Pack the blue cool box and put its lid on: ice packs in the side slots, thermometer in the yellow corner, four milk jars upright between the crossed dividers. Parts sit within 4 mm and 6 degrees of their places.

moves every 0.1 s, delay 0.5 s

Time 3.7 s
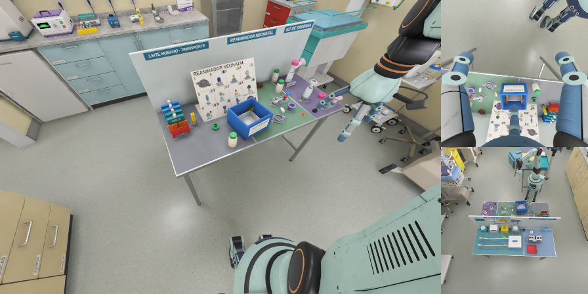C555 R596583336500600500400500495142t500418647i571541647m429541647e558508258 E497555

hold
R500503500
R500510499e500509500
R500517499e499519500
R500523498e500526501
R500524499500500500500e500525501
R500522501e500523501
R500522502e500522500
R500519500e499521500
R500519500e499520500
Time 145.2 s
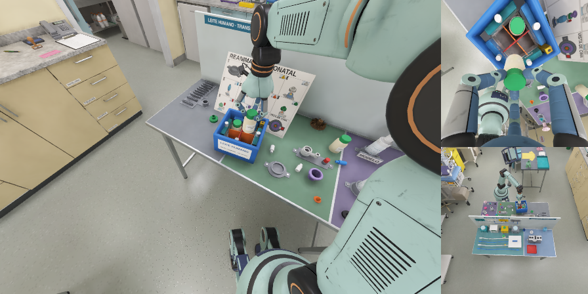C555 R528592352500600500600500499033t500476646i522512645m479513646e549513269 E497555

R500524499
R500518500
R501515502
R501513503
R500513503
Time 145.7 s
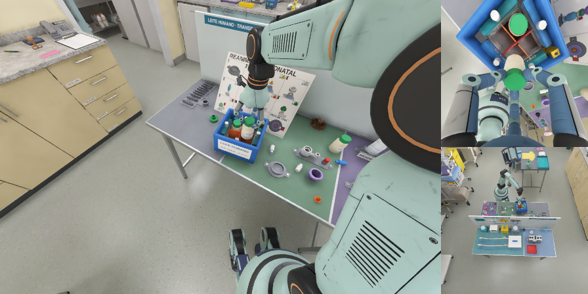C555 R528605352501600499600499499033t500476646i521512645m479513646e548515272 E497555

R500515501
R500520500
R500523499
R500520499
R500513500
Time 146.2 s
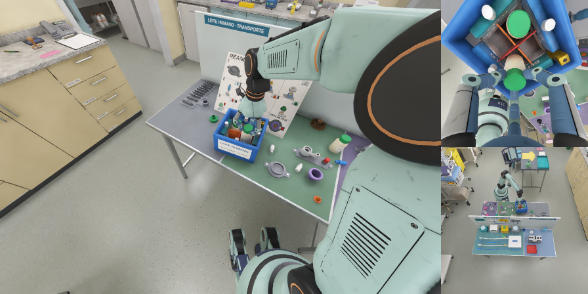C555 R528614353501600499600499499033t500477646i521512645m479513646e547516275 E497555

R500506500
hold
hold
R500500500t500508497i489495496m510494496
Rt500501500i499500500m501500500
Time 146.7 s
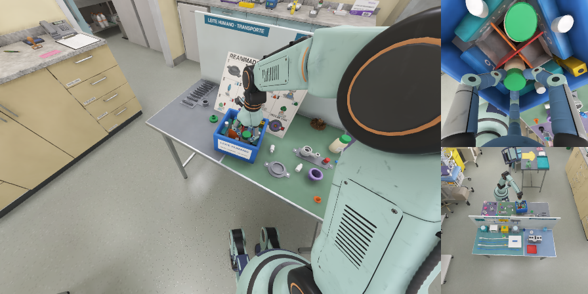C555 R528624353501600499600499499033t500477646i521512645m479513646e546519279 E497555

Rt500498500i502501500m498501500
Rt500496500i504502500m497502500
hold
Ri501500500
Rt500498500i501500500
Rt500498500m499500500
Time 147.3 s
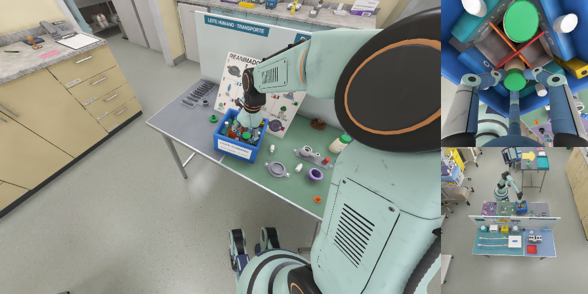C555 R528624353501600499600499499035t500476646i522513646m477514646e546519279 E497555

R500498500t500498500i501501500
R500496500
R500491500t500499500
R500486500
R503481500t500493501i506503501m494504501
R508477500500501499500
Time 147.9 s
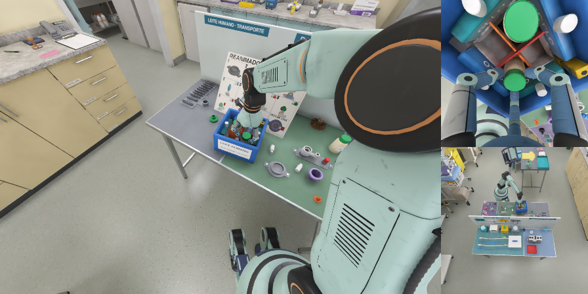C555 R528624353501600499600499499043t500471646i526515646m474515646e546519279 E497555

R521477500499504499500m495503500
R538480500498508498500t500498500
R550486500498510497500i501501500
R557492500498511497500
R560497499498511496500
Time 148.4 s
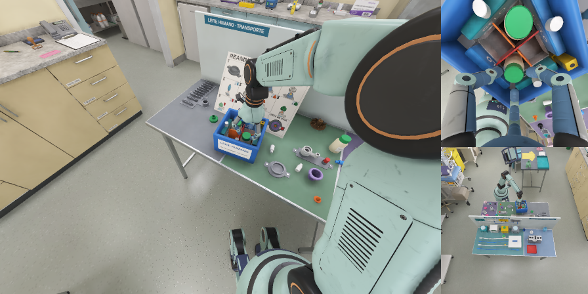C555 R529616353501600500600499498054t500465647i530517647m470517647e547517276 E497555

R561500500498511496500
R560501500498511496500
R561501500498511496500
R562500500498511495500
R561500500499511495500
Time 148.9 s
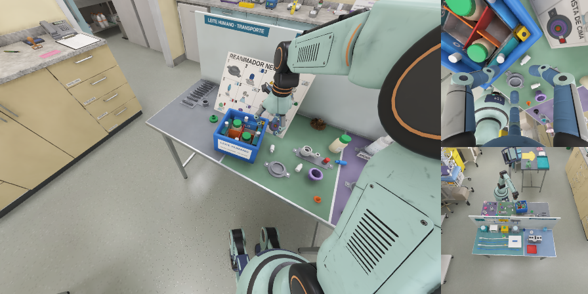C555 R556609353505600496598494480058t500463647i532518647m468519647e553515274 E497555

R561501500499511495500
R560501500499511495500
R561501501499511495500
R561500500499511495500
R560501500499511495500
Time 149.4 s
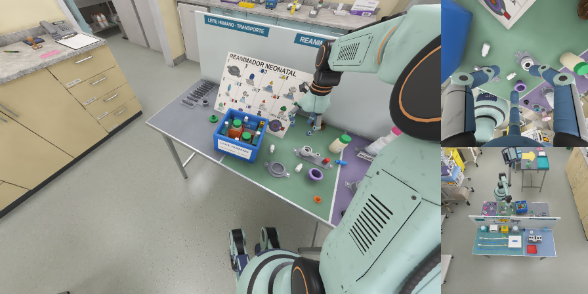C555 R590609353510599491591487461058t500463647i532519647m468519647e562518279 E497555

R556504500499510495500
R545508501500508496500
R529514500500506497500
R515513500
R505507500500501499500
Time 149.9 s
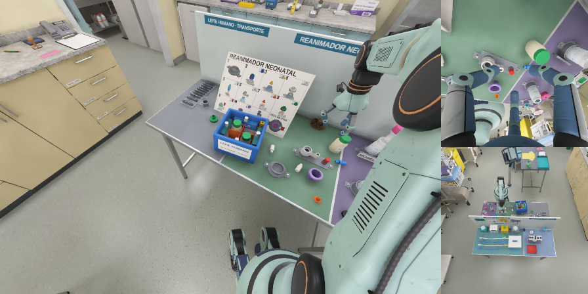C555 R623609353515598486580480443058t500463647i532519647m468519647e574526287 E497555

hold
R500500500500500499500
hold
hold
R500509501
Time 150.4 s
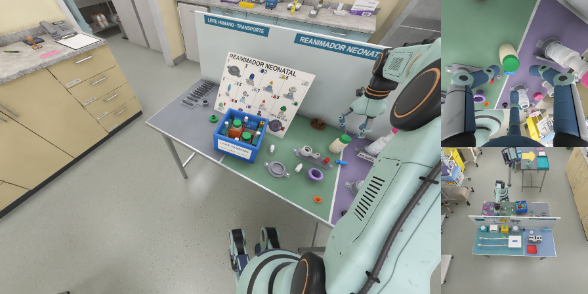C555 R637615353518597484573476436058t500463647i532519647m468519647e582532291 E497555

R501519501
R501524500
R501523500
R500520500
R500517500
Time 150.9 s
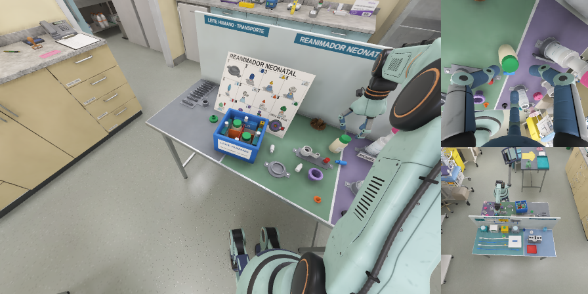C555 R638616354519597484573476436058t500463647i532519647m468519647e582532292 E497555

R500510500
hold
hold
Rt500506500i494497500m505497500
Rt500512500i489494500m510494500
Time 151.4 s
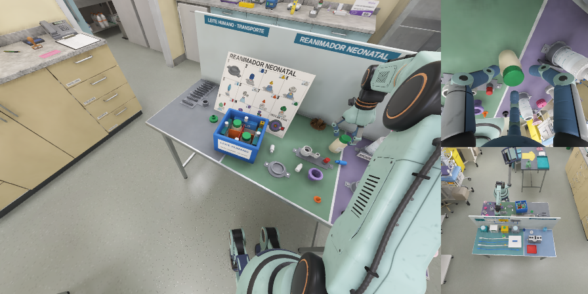C555 R638627353519597484573475436058t500463647i532519647m468519647e583536294 E497555

Rt500513500i489494500m510494500
Rt500503499i496498499m503498499
Rt500508497i490494496m510494496
Rt500513494i484490492m517490492
Rt500517493i479488489m521488490
hold
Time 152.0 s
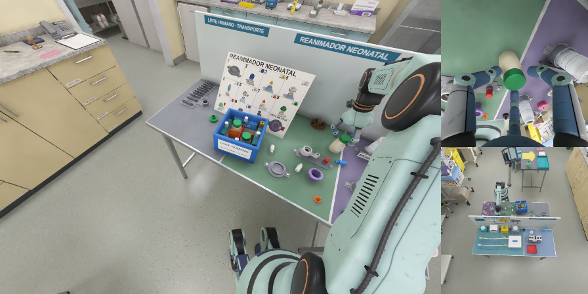C555 R638628353519597484573476436043t500471647i525515647m474515647e583536294 E497555

Rt500516493
hold
hold
R500487500
R499472500
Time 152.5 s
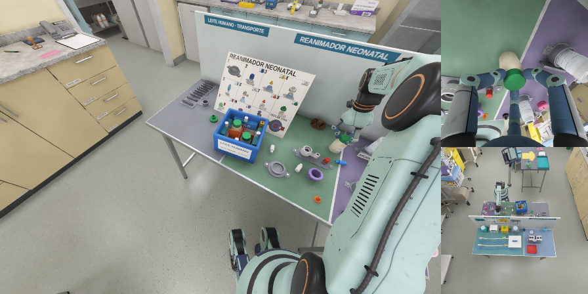C555 R638628353518597484573476436034t500475646i521512646m478513646e583536294 E497555

R494457500500497501500
R488448501500494501500
R480444502500491501500
R473445503500489501500
R467450504500488501500
R461460504500487501500
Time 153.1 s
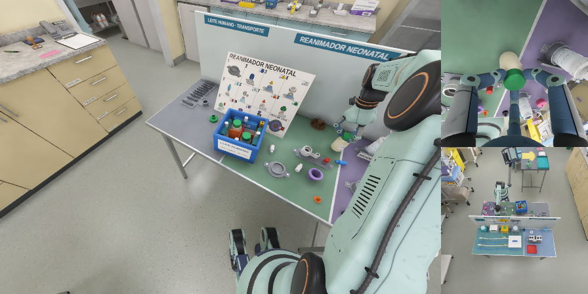C555 R637621353518597484573476436034t500475646i521512646m478513646e581532292 E497555

R451476505500485501500
R441490507500484501500
R436497508500483501500
R436499508500483501500
R436500507500483501500
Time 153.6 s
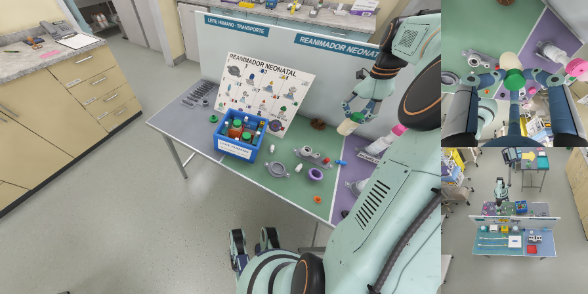C555 R624592355520597489584477451034t500475646i521512646m478513646e572523284 E497555

R435500507500483501500
R436500508500483501500
R437500508500483501500
R437500508500483500500
R437499507501483500500
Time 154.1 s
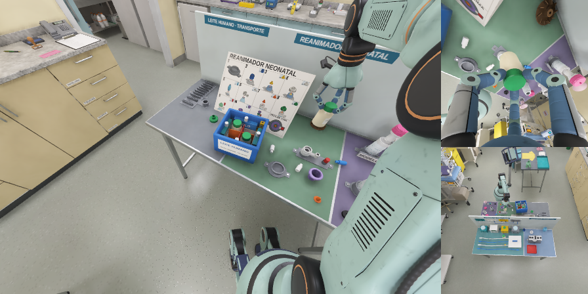C555 R592588359521598495595478479034t500475646i521512646m478513646e559517276 E497555

R439501507500484500500
R444503507500485499500
R458508506500488499500
R473511503500492500500
R488508501
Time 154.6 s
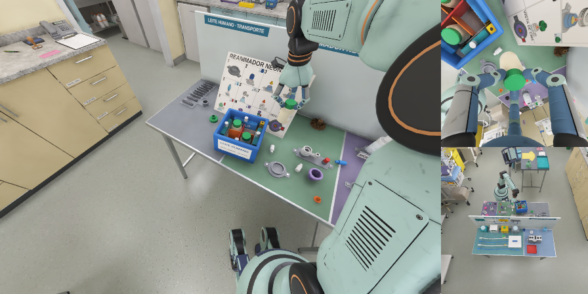C555 R557588363522597502597477511034t500475646i521512646m478513646e550516275 E497555

R496503501
hold
hold
hold
hold
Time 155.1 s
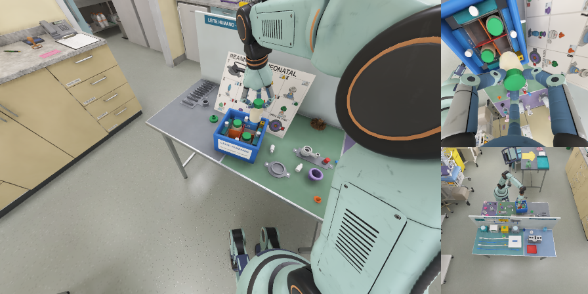C555 R533592365523597507592476532034t500475646i521512646m478513646e544518278 E497555

R501512501500500502500
R502524502499500503500
R502530503
R501529502
R501524501
R501518501
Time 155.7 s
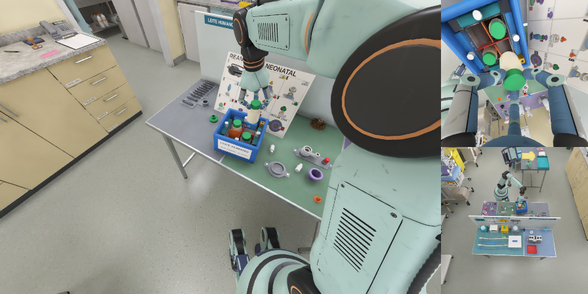C555 R533593365522597508592476532034t500475646i521512646m478513646e544518278 E497555

R499514499
R498511497i480490490m520488489
R498510497
R498511498
R499513499
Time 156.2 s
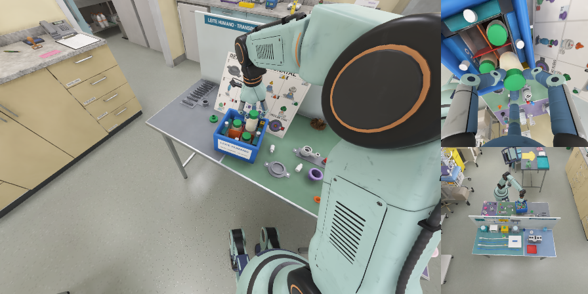C555 R534607366520598507592479532034t500475646i521512646m478513646e544521282 E497555

R500516500
R500519500
R500520501
R500517500
R500511500
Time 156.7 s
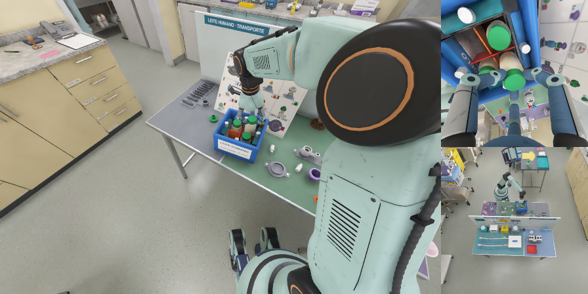C555 R533614365520598507592479532033t500475646i520512646m478512646e543522283 E497555

R500505500
hold
hold
R500500500t500508497i490495496m511494496
Rt500500499i499500500m501500500
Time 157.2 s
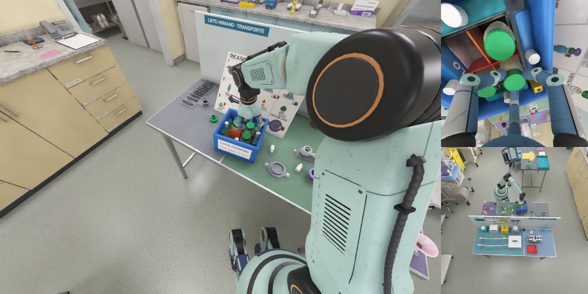C555 R533624365520598506592479532033t500475646i520512646m478512646e543524286 E497555

Rt500498500i502501500m498501500
Rt500497500i503502500m497502500
hold
hold
R500499500
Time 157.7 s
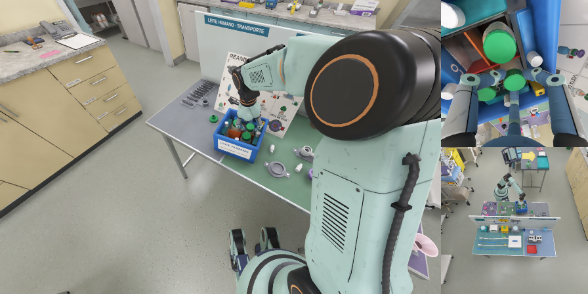C555 R533625366520598507592479532035t500474646i521512646m477513646e543524287 E497555

R500496500i502501500
R500491500
R500486500m500499500
R502481498t500493500i507504500m495503500
R505477495500501500500t500492501i507504501m494503501
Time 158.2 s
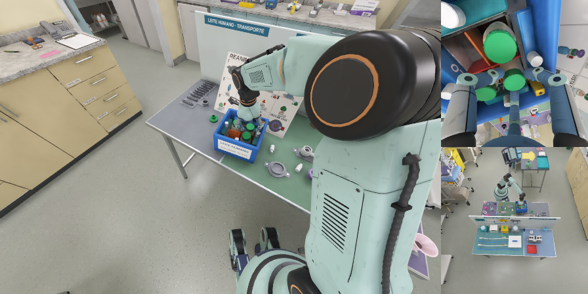C555 R533625366520598507592479532041t500471646i523513646m475515646e543524287 E497555

R513476487500503500500
R524476477500507500500m497502500
R532477469500509500500t500499500i502501500
R537479463499510500500
R539481461499511500500
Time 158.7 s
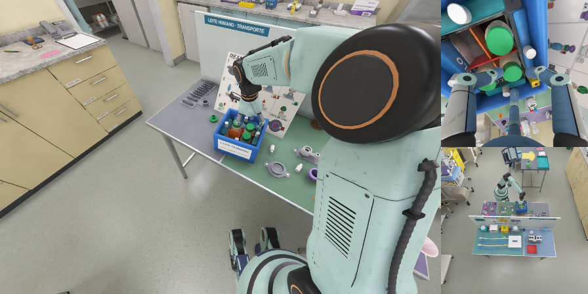C555 R534616365520598507593479531051t500466646i529517646m471516646e544521283 E497555

R540481460499511500500
R538481461499511500500
R536482464500510499500
R531485470500508499500
R522489478499506499500
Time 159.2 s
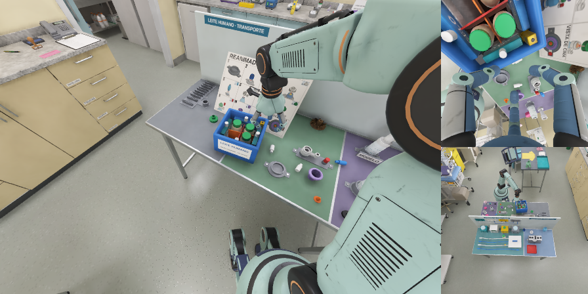C555 R551604348520598504596479516058t500463647i532519647m468518646e551511265 E497555

R513493487499504499500
R506498495
hold
hold
hold
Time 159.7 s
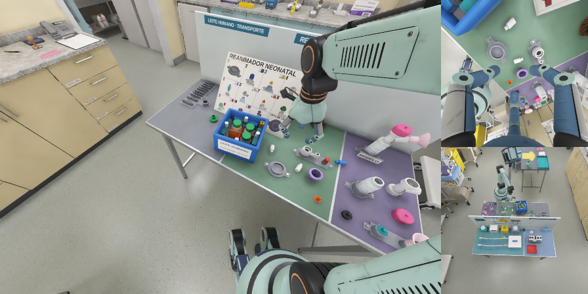C555 R569596331521598501598479500058t500463647i532519647m468518646e553507248 E497555

B498499500
B494496500
B489493500
B483489500
B476485500
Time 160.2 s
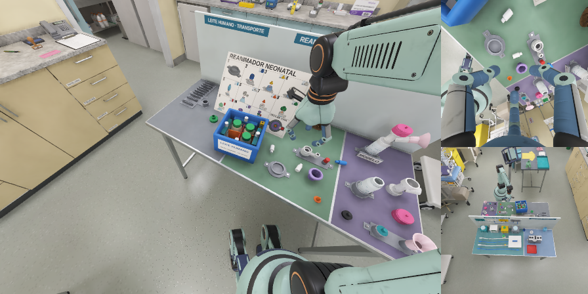C555 R571595329521598500598479499058t500463647i532519647m468518646e553506247 E497555

B471481500
B466477500
B461474500
B457472500
B452469500
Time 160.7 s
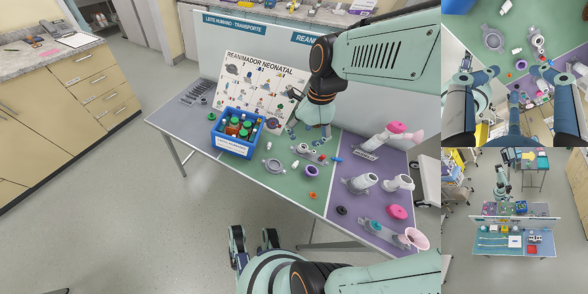C555 R571595329522598499598478499058t500463647i532519647m468518646e553506246 E497555

B449467500
B447466500
B444464500
B442463500
B440461500
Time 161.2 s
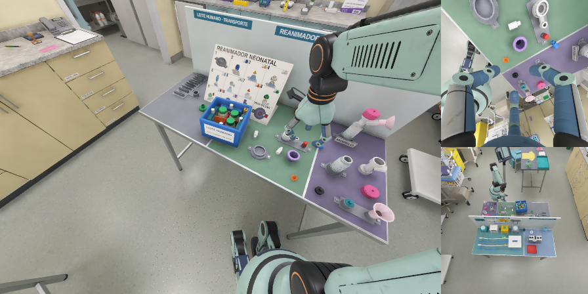C555 R571595329522598499598478499058t500463647i532519647m468518646e553506246 E497555

B441461500
B442462500
R499500501 B442462500
B443463500
B444464500
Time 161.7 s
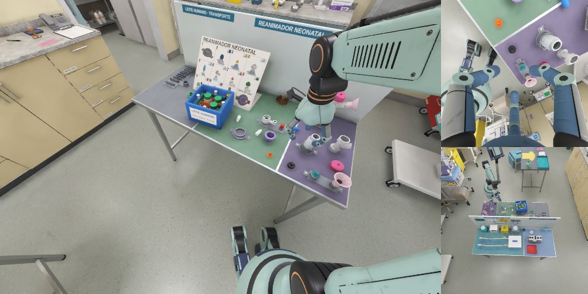C555 R571595329522598500598478499058t500463647i532519647m468518646e553506247 E497555

B447466500
B451468500
B454470500
B458473500
B462476500
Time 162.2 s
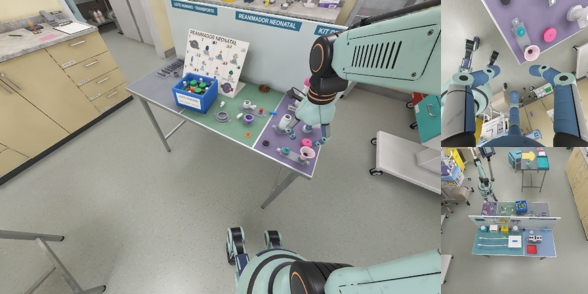C555 R571595329521598500598479499058t500463647i532519647m468518646e553506247 E497555

B468479500
B473482500
B479486500
B484490500
B490494500
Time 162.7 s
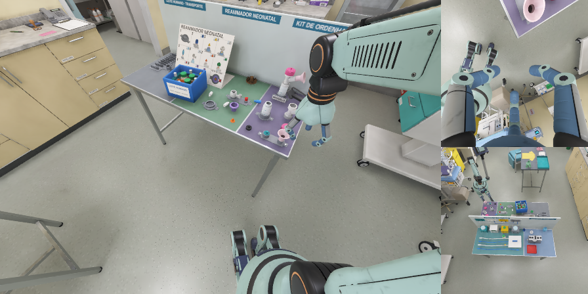C555 R570595329521598500598479499058t500463647i532519647m468518646e553506247 E497555

B497497499
B505496493
B514491482
B524484469
B533477457
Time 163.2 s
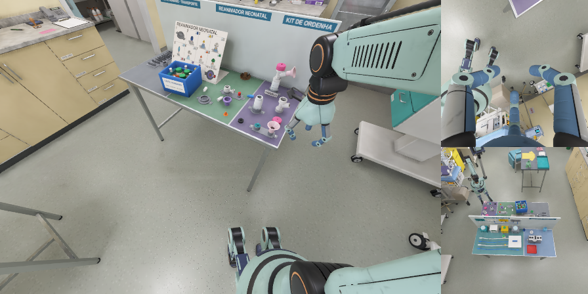C555 R570595329521598500598479499058t500463647i532519647m468518646e553506247 E497555

B541471448
B546466440
B550463433
B551463432
B552462431
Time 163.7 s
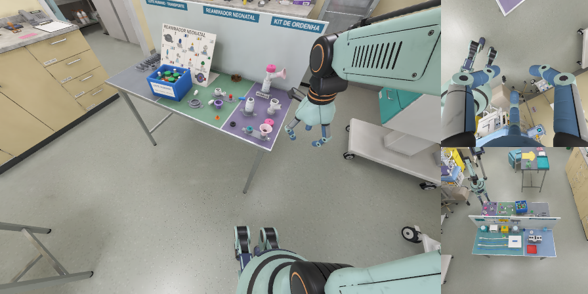C555 R571595329521598500598479499058t500463647i532519647m468518646e553506247 E497555

B549464434
B545467439
B540471447
B533477456
B525483467
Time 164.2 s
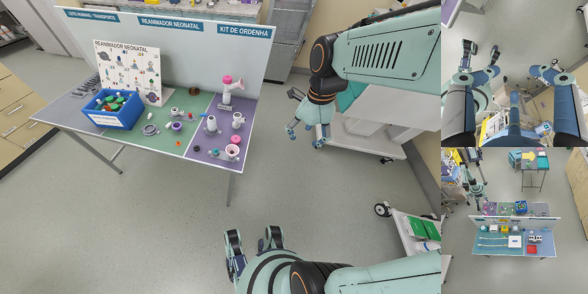C555 R571595329521598500598479499058t500463647i532519647m468518646e553506247 E497555

B515490480
hold
hold
R499499498500500500500
hold
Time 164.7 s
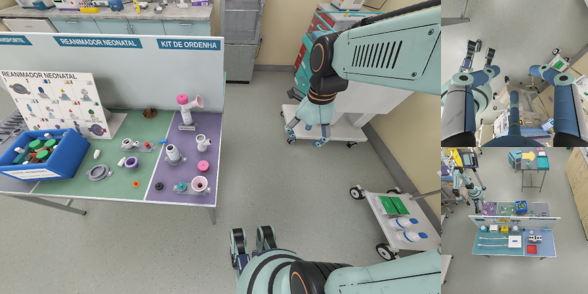C555 R570595329521598499598479499058t500463647i532519647m468518646e553506246 E497555

hold
hold
hold
hold
B503498502
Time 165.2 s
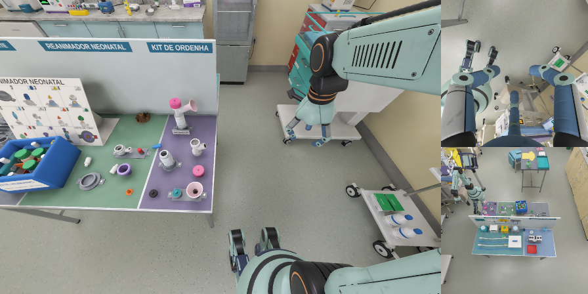C555 R571595329521598499598479499058t500463647i532519647m468518646e553506247 E497555

B507495505
B512492509
B517489513
B523487516
B527484519
B532481522
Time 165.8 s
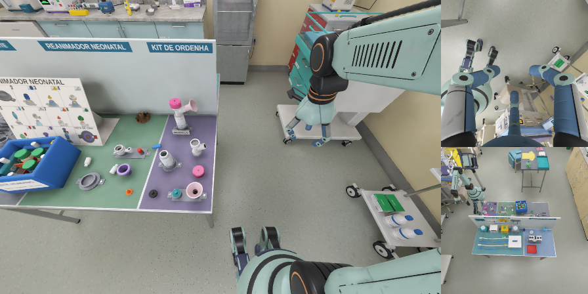C555 R571595329521598500598479499058t500463647i532519647m468518646e553506247 E497555

B535478525
B539476528
B543474531
B547472534
B550470535
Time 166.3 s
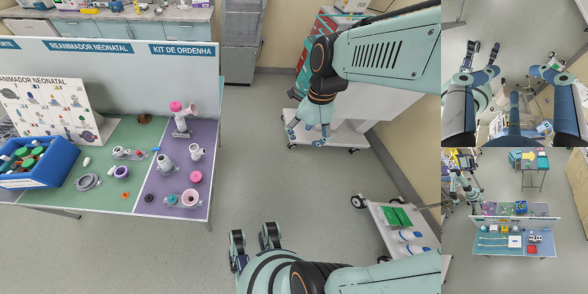C555 R571595329521598500598479499058t500463647i532519647m468518646e553506247 E497555

B554468538
B556467539
B558466541
B560465543
B562464544
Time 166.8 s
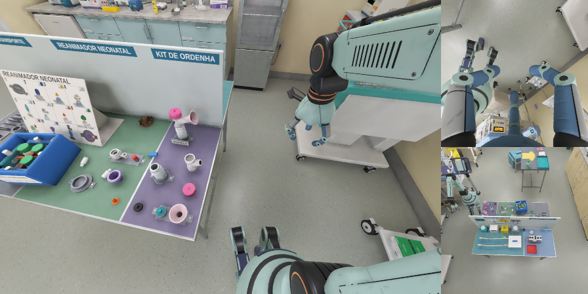C555 R571595329521598500598479499058t500463647i532519647m468518646e553506247 E497555

B563463544
B563463544
B563463545
B563463545
B562464544
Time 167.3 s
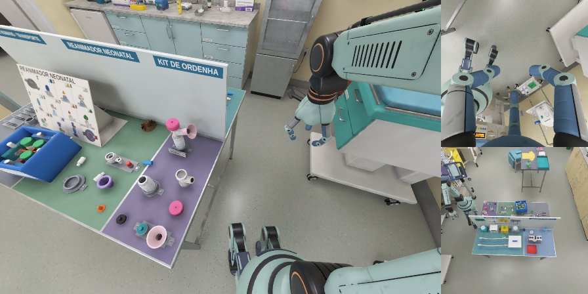C555 R571595329521598500598479499058t500463647i532519647m468518646e553506247 E497555

B562464543
B560465542
B558466541
B557466541
B554468539
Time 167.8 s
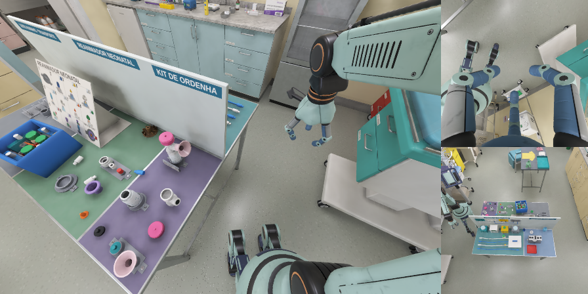C555 R570595329521598499598479499058t500463647i532519647m468518646e553506247 E497555

B551470536
B548471534
B544473531
B540476529
B537478526
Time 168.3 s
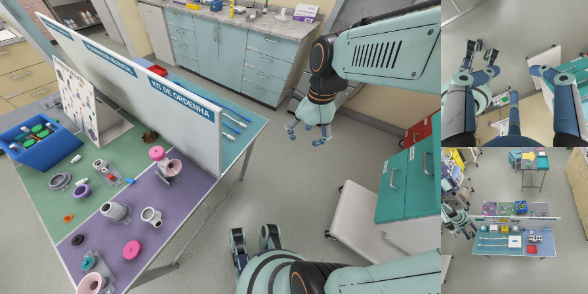C555 R570595329521598499598479499058t500463647i532519647m468518646e553506246 E497555

B532480523
B527483520
B523486516
B519489513
B514491510
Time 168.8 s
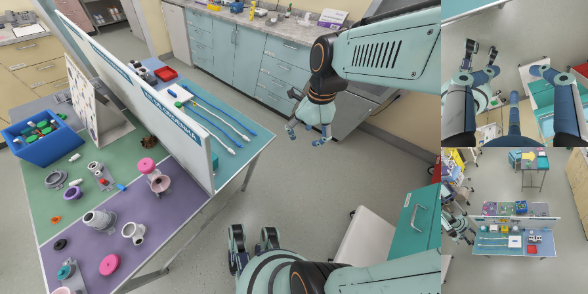C555 R571595329521598499598479499058t500463647i532519647m468518646e553506247 E497555

B509494507
hold
hold
hold
hold
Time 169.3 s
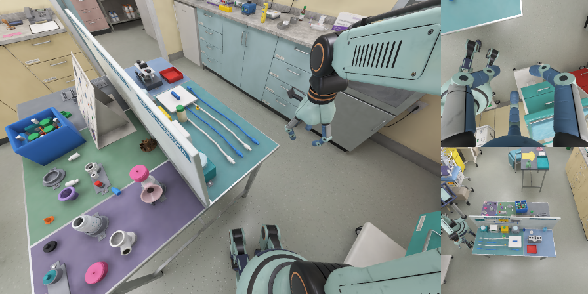C555 R571595329521598499598479499058t500463647i532519647m468518646e553506246 E497555

hold
E504497
E517489
E530480
E532478
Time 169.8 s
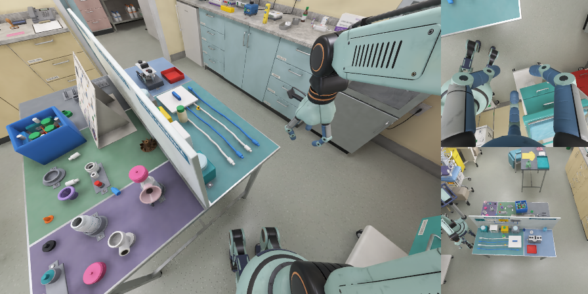C555 R571595329521598499598479499058t500463647i532519647m468518646e553506247 E497555

hold
hold
hold
hold
hold
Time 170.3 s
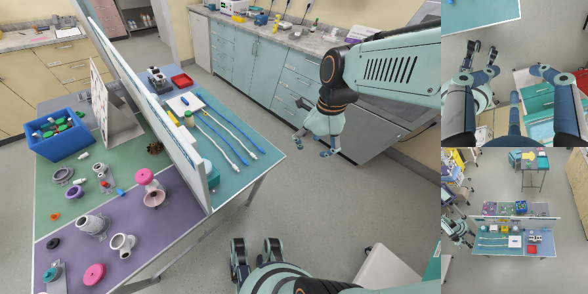C551 R579596321521598497597479490058t500463647i532519647m468518646e554507241 E503551

hold
hold
R500500500498501505500
R501500501497502510500
R501500501498502507500
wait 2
